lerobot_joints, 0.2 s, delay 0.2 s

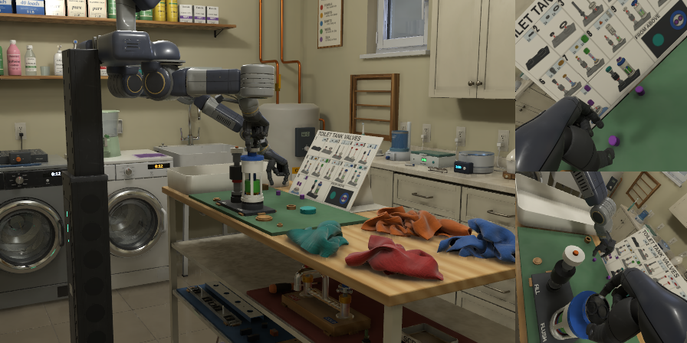R joints 49 90 -93 115 71 -54 31, 441 -79 241, -1 1 -100, 75 66 0, 30, tips 15 16 124, 14 77 125, 7 45 63, -10 42 56, -22 41 51. L joints 20 83 -124 55 75 -27 45, 670 138 68, 0 0 -100, -98 19 0, 21, tips 15 -21 124, 15 -72 125, 6 -43 74, -10 -40 66, -22 -39 60. Torso joints 701. Base. Camera -468 -1840 451, 46 87 -15, 88 -47 0
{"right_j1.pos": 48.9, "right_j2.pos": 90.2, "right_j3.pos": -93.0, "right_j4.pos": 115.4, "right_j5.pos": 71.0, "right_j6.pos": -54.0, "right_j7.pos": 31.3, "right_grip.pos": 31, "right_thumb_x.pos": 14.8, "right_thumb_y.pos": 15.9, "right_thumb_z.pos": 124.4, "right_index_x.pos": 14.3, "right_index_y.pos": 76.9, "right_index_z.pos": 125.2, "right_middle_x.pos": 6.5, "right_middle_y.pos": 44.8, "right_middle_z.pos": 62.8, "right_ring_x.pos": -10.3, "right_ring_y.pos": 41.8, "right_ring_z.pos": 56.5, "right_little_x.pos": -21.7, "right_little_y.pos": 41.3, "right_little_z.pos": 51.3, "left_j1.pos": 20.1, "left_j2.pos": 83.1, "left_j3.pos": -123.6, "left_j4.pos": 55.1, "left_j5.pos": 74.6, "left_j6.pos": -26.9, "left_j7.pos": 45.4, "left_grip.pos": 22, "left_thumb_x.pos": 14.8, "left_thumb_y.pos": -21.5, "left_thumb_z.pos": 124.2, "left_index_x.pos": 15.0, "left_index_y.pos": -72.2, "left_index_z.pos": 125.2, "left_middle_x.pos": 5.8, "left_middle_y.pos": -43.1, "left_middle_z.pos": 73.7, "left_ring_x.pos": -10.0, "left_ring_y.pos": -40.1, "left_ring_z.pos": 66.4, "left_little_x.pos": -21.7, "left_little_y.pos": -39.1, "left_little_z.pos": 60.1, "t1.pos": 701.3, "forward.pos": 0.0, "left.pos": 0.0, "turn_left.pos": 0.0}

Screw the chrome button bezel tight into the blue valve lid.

{"right_j1.pos": 33.2, "right_j2.pos": 89.8, "right_j3.pos": -93.6, "right_j4.pos": 118.6, "right_j5.pos": 51.2, "right_j6.pos": -85.7, "right_j7.pos": 88.8, "right_grip.pos": 15, "right_thumb_x.pos": 17.8, "right_thumb_y.pos": 27.8, "right_thumb_z.pos": 122.4, "right_index_x.pos": 15.6, "right_index_y.pos": 64.7, "right_index_z.pos": 123.3, "right_middle_x.pos": 6.6, "right_middle_y.pos": 44.8, "right_middle_z.pos": 62.7, "right_ring_x.pos": -10.2, "right_ring_y.pos": 43.7, "right_ring_z.pos": 55.6, "right_little_x.pos": -21.0, "right_little_y.pos": 40.5, "right_little_z.pos": 51.9, "left_j1.pos": 20.0, "left_j2.pos": 82.7, "left_j3.pos": -123.7, "left_j4.pos": 54.7, "left_j5.pos": 74.5, "left_j6.pos": -26.6, "left_j7.pos": 45.3, "left_grip.pos": 22, "left_thumb_x.pos": 14.6, "left_thumb_y.pos": -21.3, "left_thumb_z.pos": 124.2, "left_index_x.pos": 14.7, "left_index_y.pos": -72.4, "left_index_z.pos": 125.2, "left_middle_x.pos": 5.7, "left_middle_y.pos": -43.2, "left_middle_z.pos": 73.8, "left_ring_x.pos": -10.1, "left_ring_y.pos": -40.1, "left_ring_z.pos": 66.6, "left_little_x.pos": -21.5, "left_little_y.pos": -39.1, "left_little_z.pos": 60.2, "t1.pos": 704.5, "forward.pos": 0.0, "left.pos": 0.0, "turn_left.pos": 0.0}
